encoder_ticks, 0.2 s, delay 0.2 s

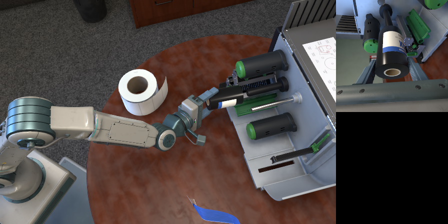R joints 58 35 8 101 127 42 -68, 586 -473 932, 93 -28 -22, -26 -9 -96, 64. Torso joints 370. Camera 132 -652 1793, 36 29 -89, 52 -85 -7
2708,2449,2137,3202,3489,2527,1270,64,370

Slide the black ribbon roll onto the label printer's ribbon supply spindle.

2705,2481,2137,3145,3470,2517,1291,54,370
